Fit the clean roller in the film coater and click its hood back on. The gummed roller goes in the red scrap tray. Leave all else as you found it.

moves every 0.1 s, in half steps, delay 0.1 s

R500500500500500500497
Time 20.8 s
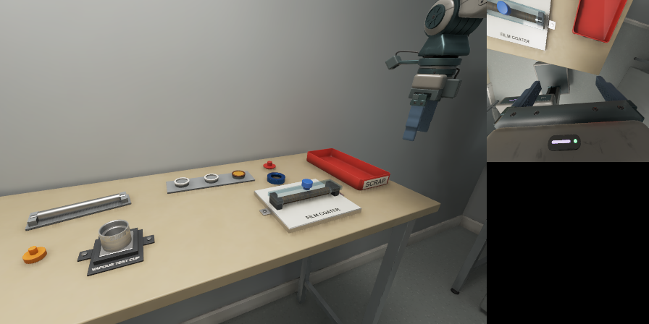C523 R602534380500600500574500568110e609456294

R494502502500496500500
R484508501500488500492
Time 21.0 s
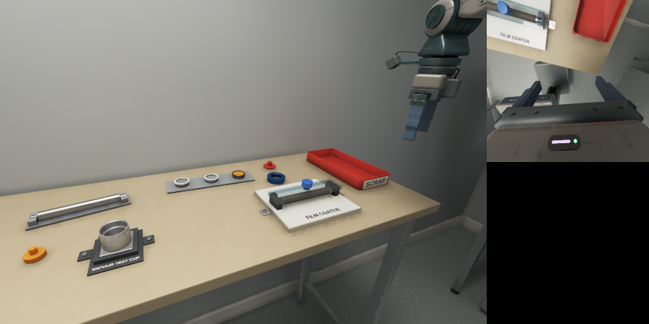C523 R602534380500600500573500568107e609456294

R468514502500478500500
R456520504500472500493
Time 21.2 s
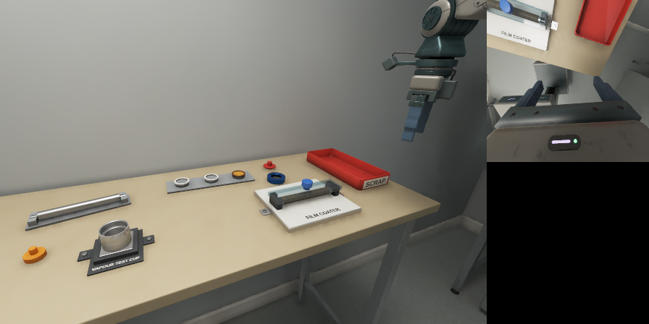C523 R600535380500600500570500572101e608456295

R448522505500466500500
R446524507500464500493
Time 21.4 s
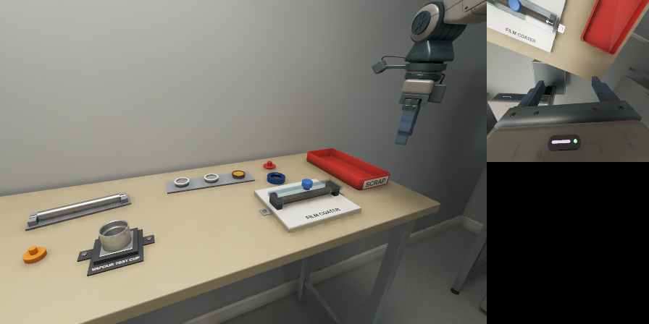C523 R595537381500600500561500579094e607456296

R444524507500462500500
R444526505500464500493
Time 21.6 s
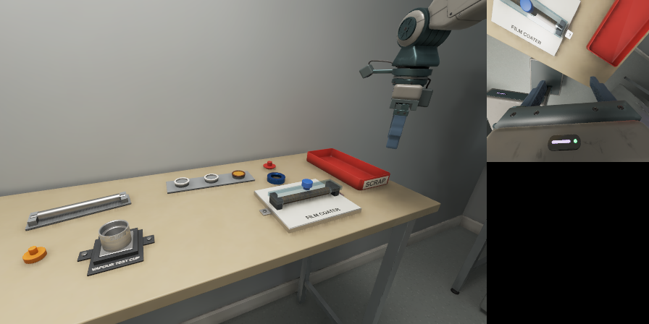C523 R589539382500600500550500587087e605457297

R444524505500464500500
R446524505500464500493
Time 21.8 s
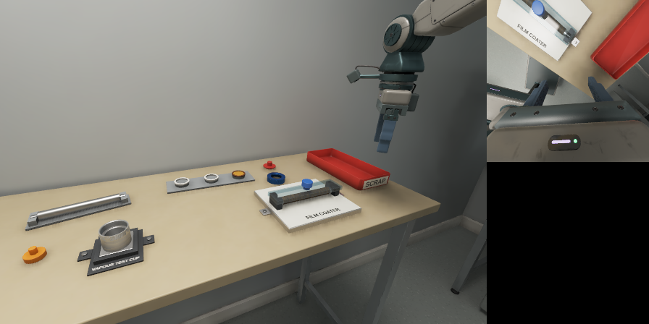C523 R583542382500600500537500593080e602458299

R446524505500462502500
R446524505500462502493
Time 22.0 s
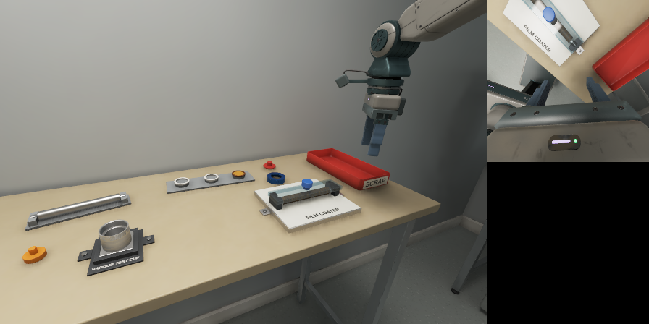C523 R577545383501600500524500597073e600459301

R446524507500464500500
R446526507500464500494
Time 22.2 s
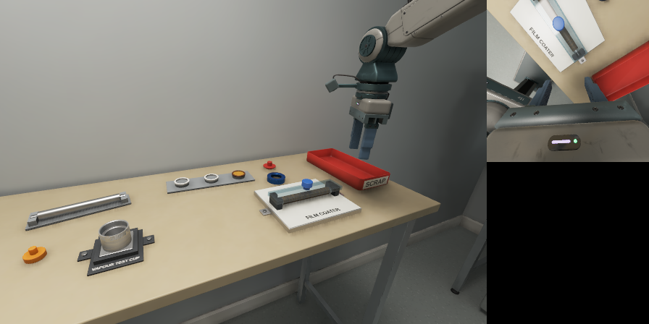C523 R571547383500600500511500599066e597460303

R444524505500462500500
R446524505500464500493
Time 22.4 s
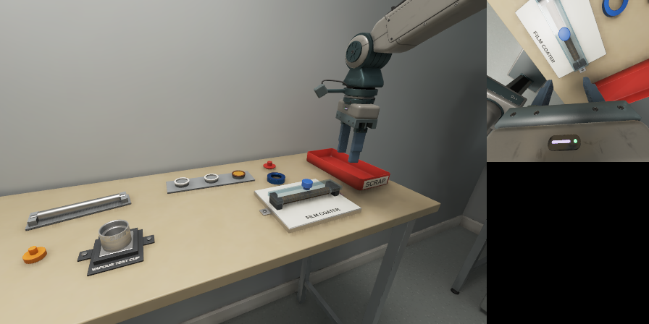C523 R565550384500600500497500600060e595461306

R444524505502464500500
R446524507502464502496
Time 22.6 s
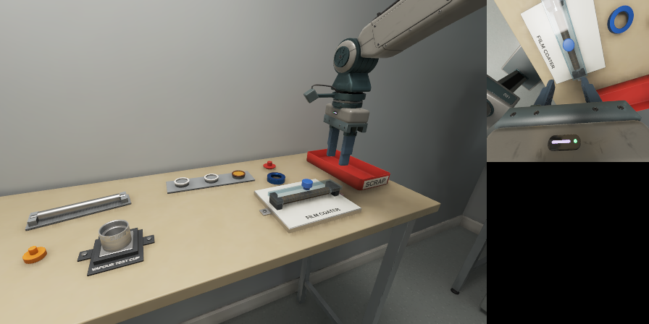C523 R560553385501600500484500599053e592463308

R454520506500468502500
R464516504500476500500
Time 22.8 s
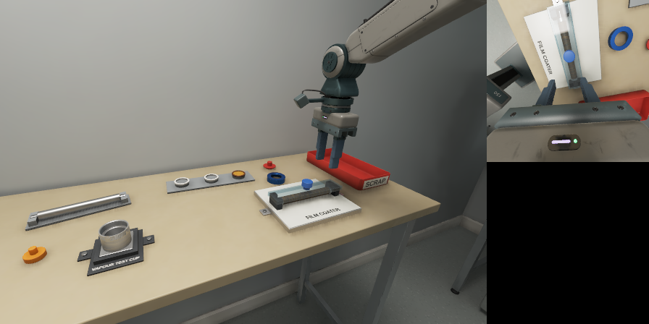C523 R554555385500600500471500596049e590464310

R476512503500484500500
R484506501500490500500
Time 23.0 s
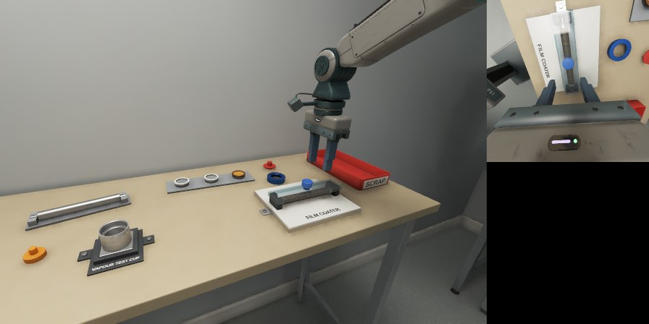C523 R550557386500600500463500593049e588466312

hold
R498502500500498500500
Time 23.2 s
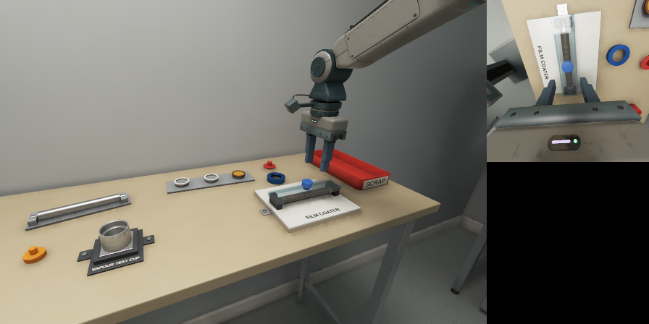C523 R549557386500600500461500592049e587466313

hold
hold
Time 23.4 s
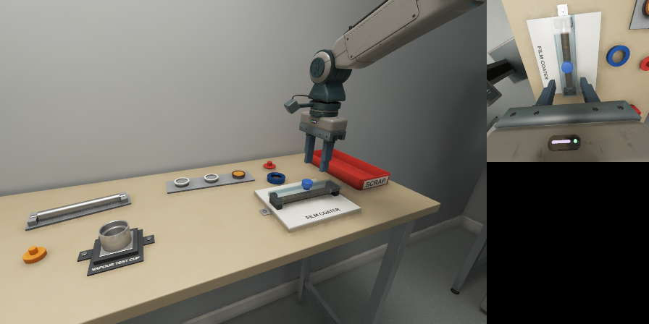C523 R549557386500600500460500592049e587466313

R498502500
R490514495
R480530491500498500500
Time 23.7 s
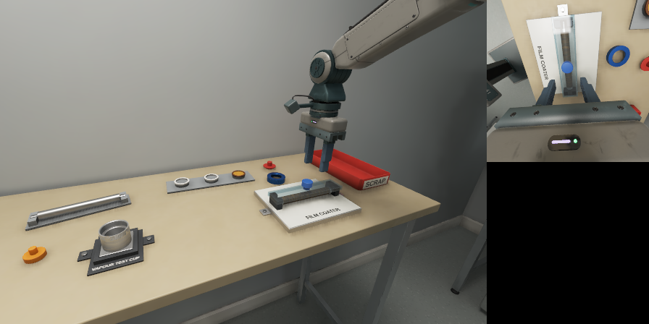C523 R549558386500600500460500592049e586467313

R478546491
R480554491
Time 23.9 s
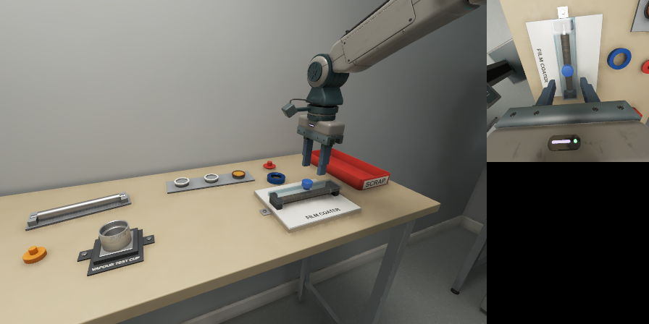C523 R547561385500600500460500592049e585467314

R488548493
R494536498
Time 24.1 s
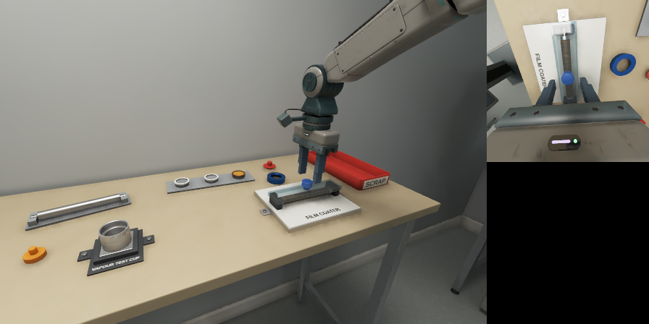C523 R545566384500600500459500591049e583469315

R498520500
R500510500
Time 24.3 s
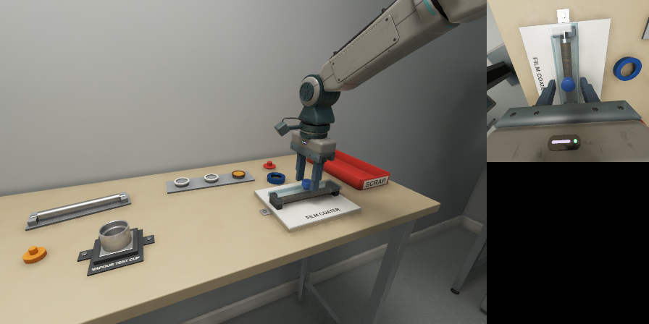C523 R544570384500600500459500591049e582470316

hold
hold
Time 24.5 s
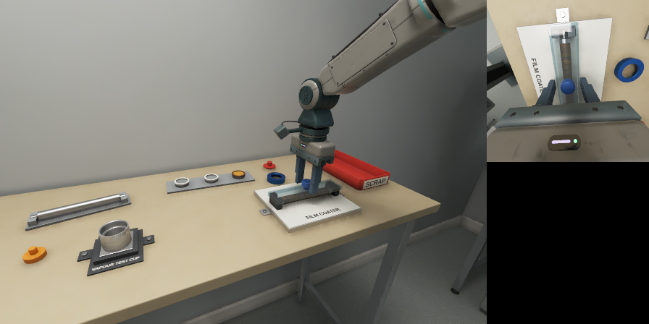C523 R544572384500600500459500591049e582470317

R500500500500500500460
R500500500500500500460
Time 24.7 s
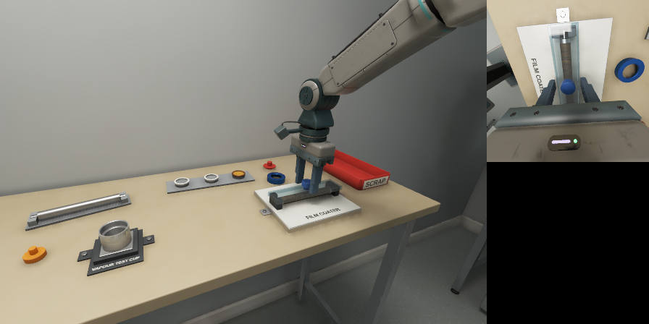C523 R544572384500600500459500591049e582470317

R500500500500500500472
hold
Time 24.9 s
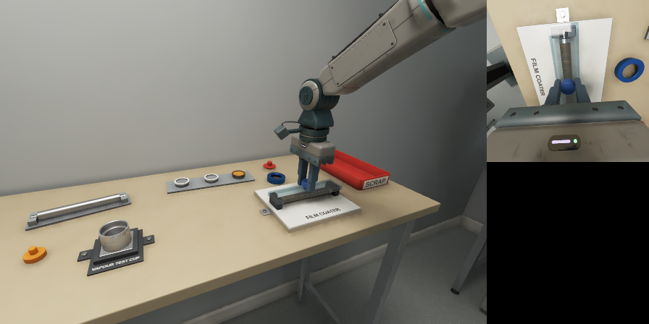C523 R544572384500600500459500591026e582470317

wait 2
R500484500
R500468500
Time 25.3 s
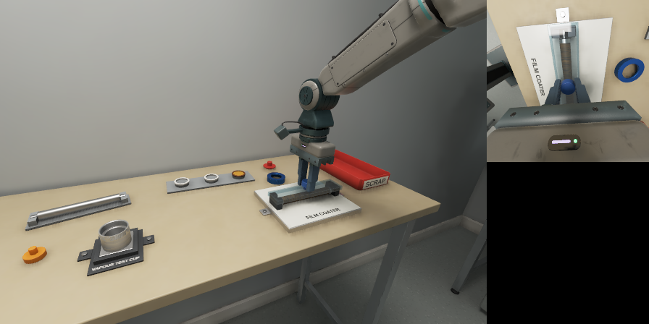C523 R544572384500600500459500591026e582470317

R500456500
R500466500
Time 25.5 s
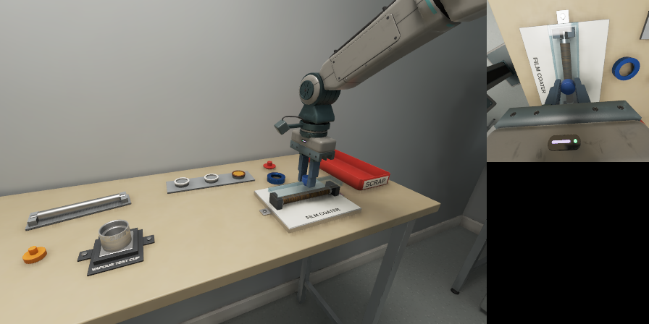C523 R544567384500600500459500591026e582469316

R500482500
hold
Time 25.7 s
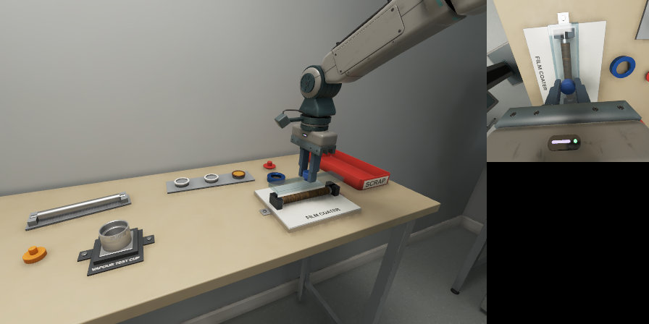C523 R544564384500600500459500591026e583469315

R500498500
hold
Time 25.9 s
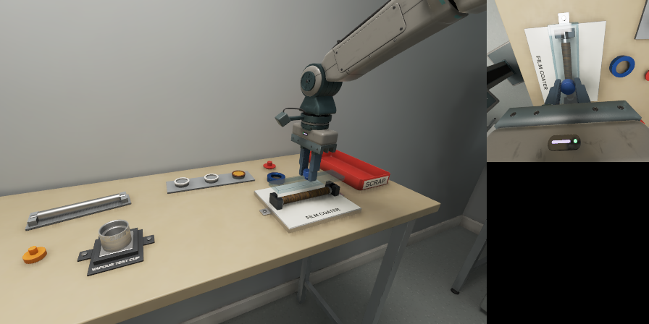C523 R544564384500600500459500591026e584468314

R500500504
R493500518
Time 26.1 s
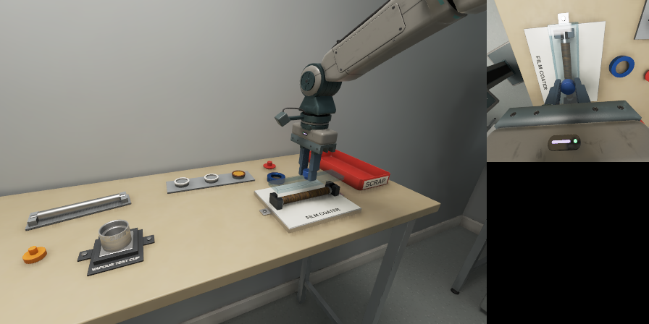C523 R544564384500600500459500591026e584468314

R484500537
R477502553e472530533
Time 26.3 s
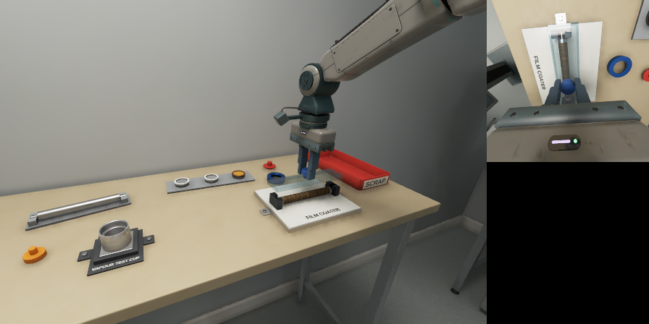C523 R543564386500600500459500591026e583469315

R475504557
R478518545
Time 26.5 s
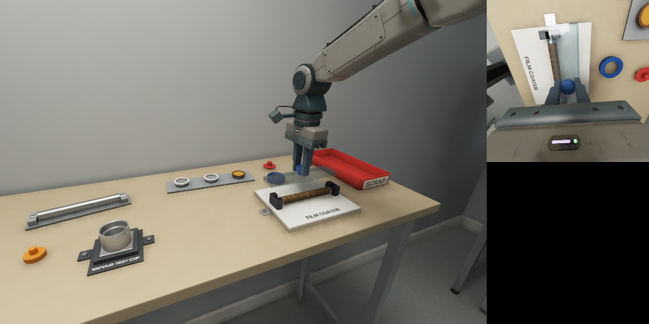C523 R540564392500600500459500591026e580472319

R486532531
R493544518
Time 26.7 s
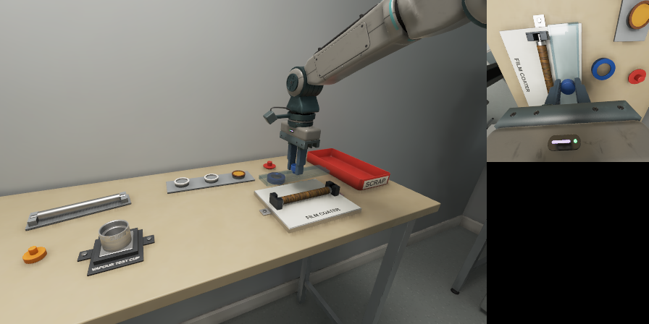C523 R538567397500600500459501591026e577476323

R498546506
R500540500
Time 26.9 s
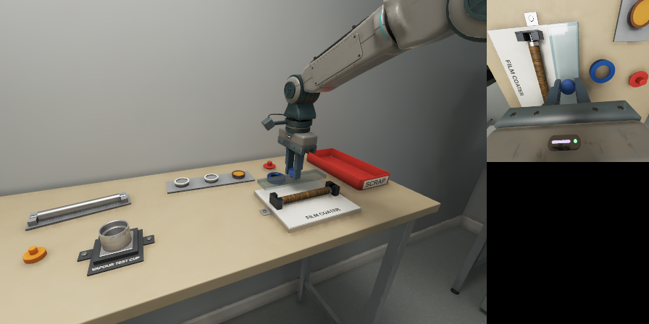C523 R538572398500600500459500591026e576479326

R500526498
R500512498
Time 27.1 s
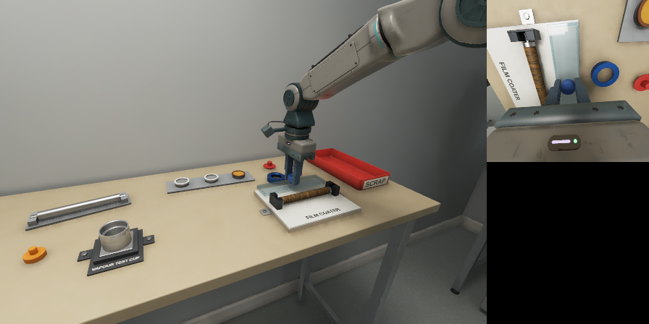C523 R538576398500600500459500591026e575480327

hold
hold
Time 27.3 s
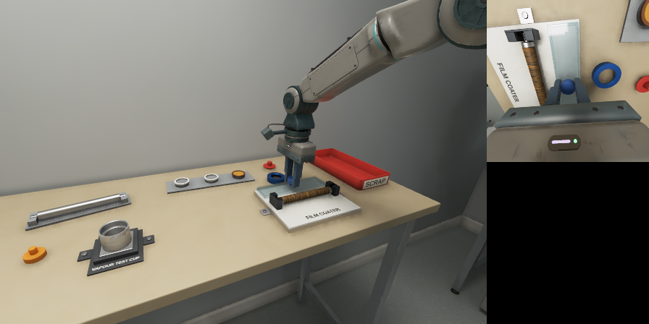C523 R538576398500600500459500591026e575480327

R500500500500500500522
hold
hold
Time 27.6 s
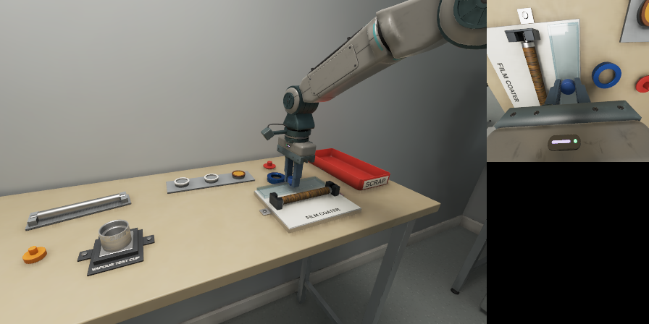C523 R538576398500600500459500591028e575480327

hold
hold
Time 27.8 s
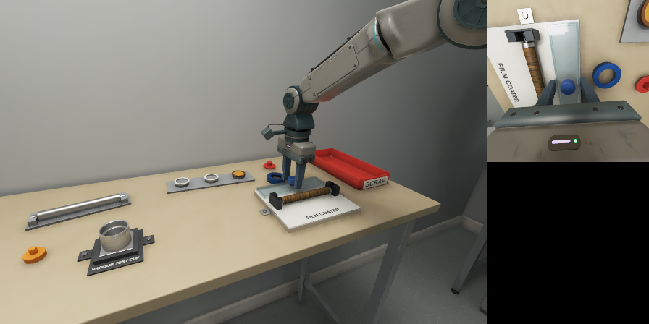C523 R538577398500600500459500591048e575480327

hold
R502482500
R504464498500500500497
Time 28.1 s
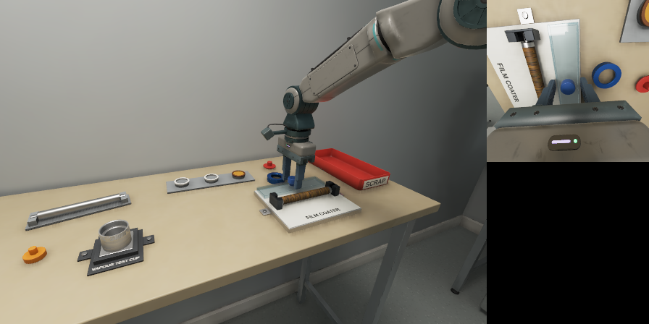C523 R538576398500600500459500591048e575480327

R513458489
R523464479500500500497
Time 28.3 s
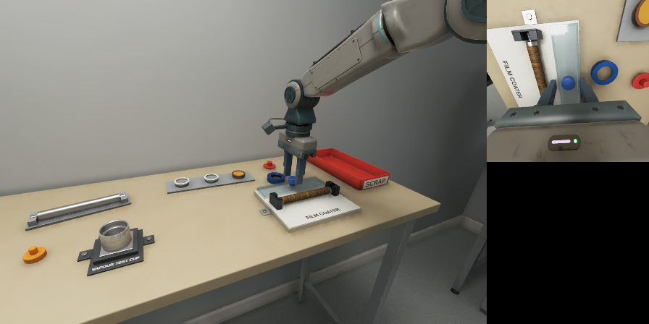C523 R538572398500600500459500591045e576479326

R536478470
R544492466500500500496
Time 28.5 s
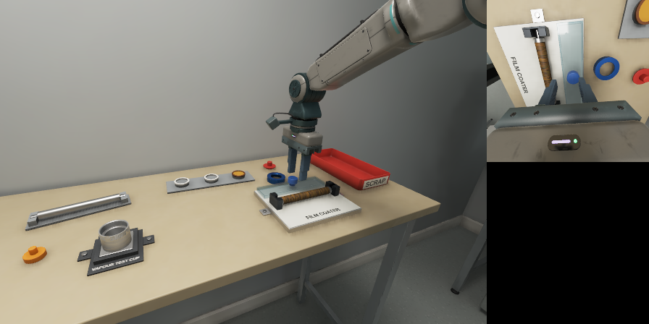C523 R541568395500600500459500591042e578476324

R544510466
R538522468
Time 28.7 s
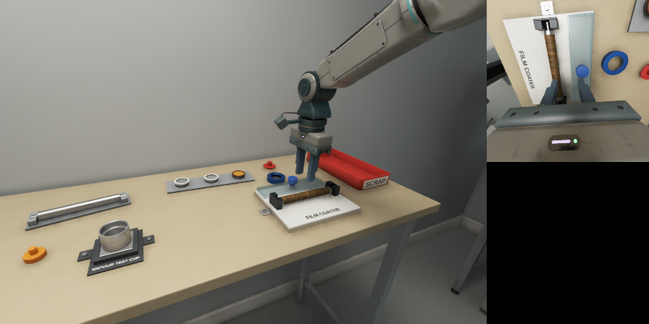C523 R546568391500600500459500591038e581473321

R527536477
R515544489
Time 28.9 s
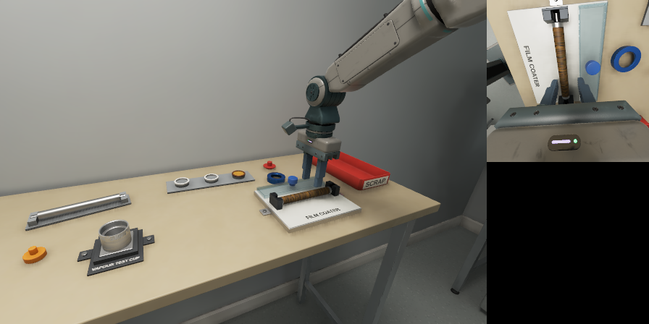C523 R549571388500600500459500591038e583470319

R506542496
R500532498
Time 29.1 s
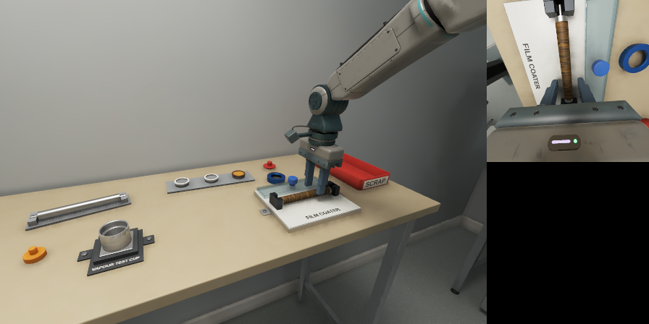C523 R551576387500600500459500591038e583471319

R500520498
R500510500
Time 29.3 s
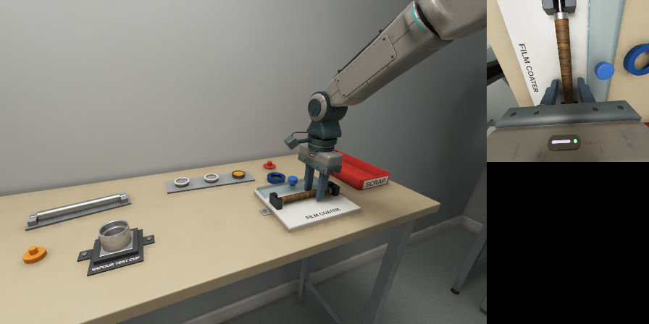C523 R551579387500600500459500591038e583472320

hold
hold
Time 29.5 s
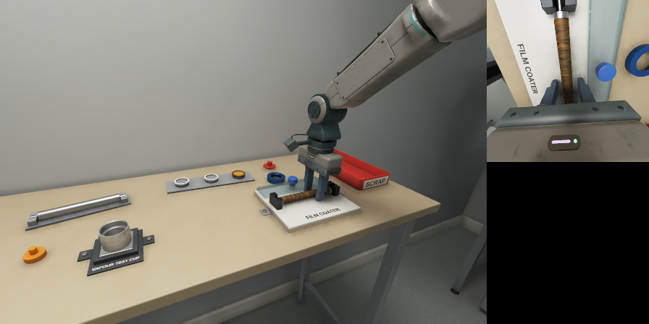C523 R551580387500600500459500591038e582472321

R500498500500500500462
hold
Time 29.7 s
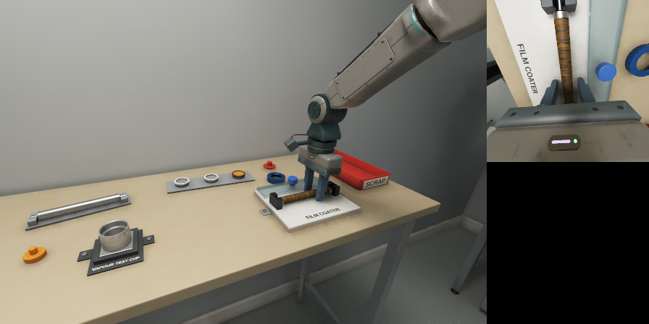C523 R551580387500600500459500591038e582472321

R500500500
hold
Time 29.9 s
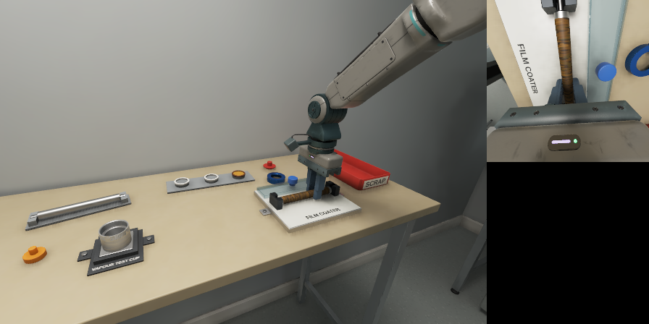C523 R551580387500600500459500591019e582472321

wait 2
R500480500
R500460502
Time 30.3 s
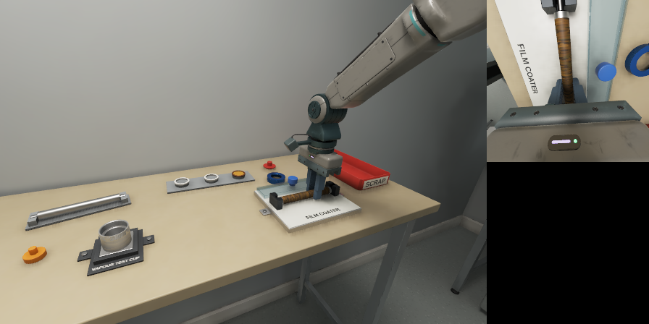C523 R551580387500600500459500591019e582472321

R500444502
R502442504e509486478
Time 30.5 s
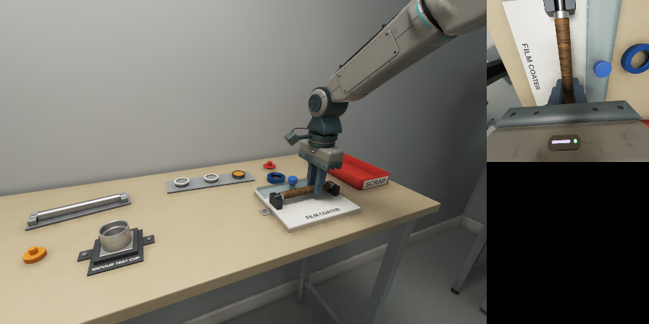C523 R551575387500600500459500591019e583471319

R506454506500504500500
R511468511500510500500
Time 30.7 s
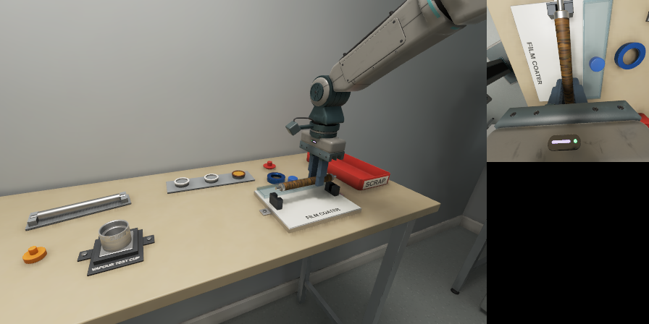C523 R551569388500600500459500591019e584469317

R517484517500516500500
R521494521500520502500
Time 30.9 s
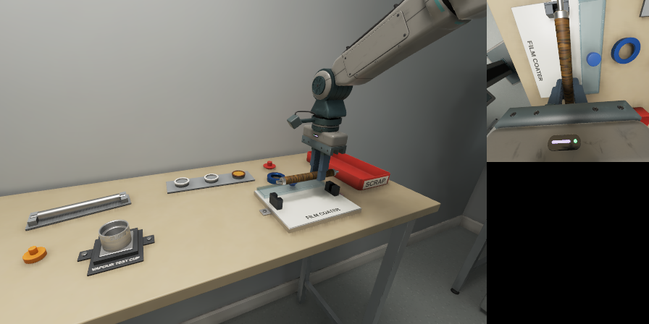C523 R552566389500600500464500593019e585469316

R531498530500526500500
R540498540500532500500
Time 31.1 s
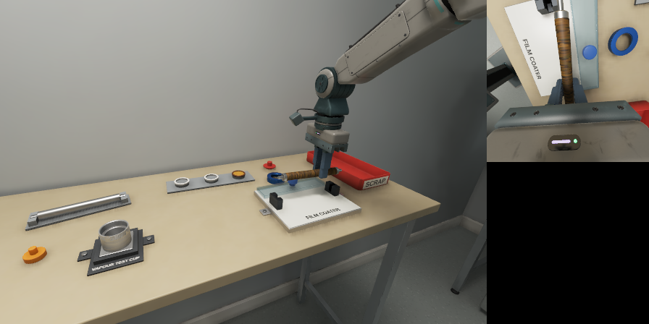C523 R555566391500600500471500596019e585469317

R544500546500536500500
R546500546500540500500
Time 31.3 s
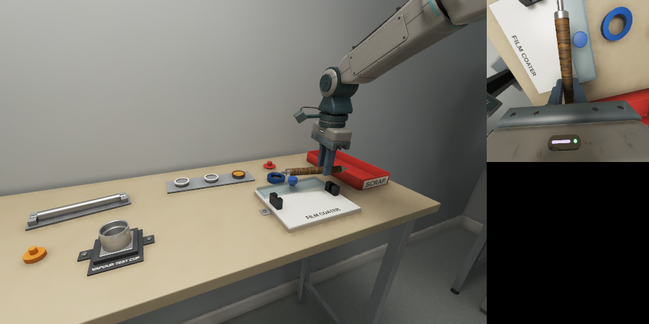C523 R559566396500600500483500599019e586470319

R548500546500540500500
R548498546500540500500
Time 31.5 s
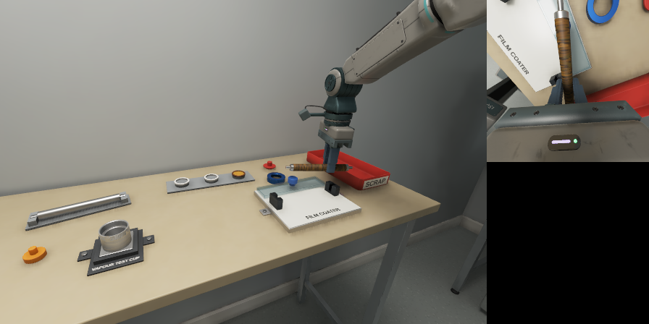C523 R564566401500600500498500600019e586472322

R548498546500540500500
R546500546500540500500
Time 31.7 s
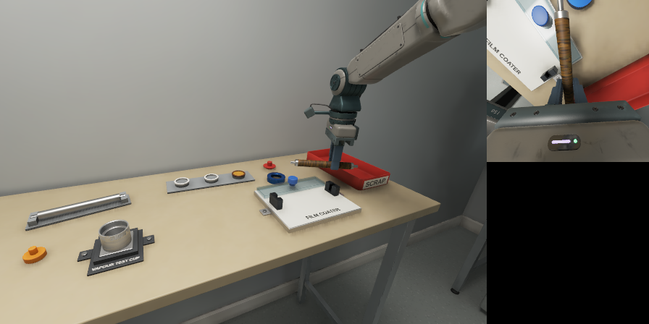C523 R569566406500600500513500599019e586473325

R546500546502540500500
R548498548502538500500
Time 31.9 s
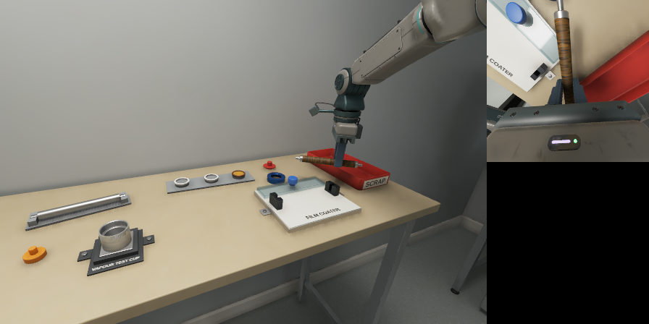C523 R574566411500600500527500596019e587475328

R548498548500538500500
R546500546500540500500
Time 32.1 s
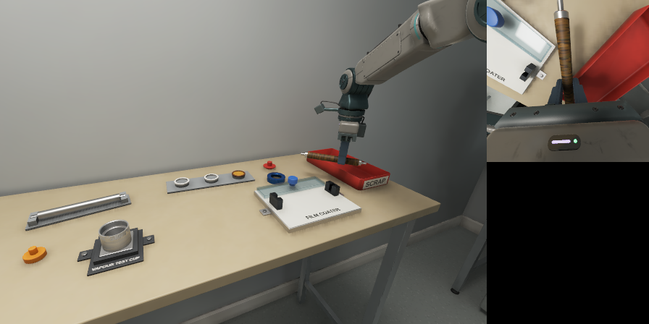C523 R579566416500600500541500591019e588478332

R546500546500540500500
R546498544502538502500e504528534
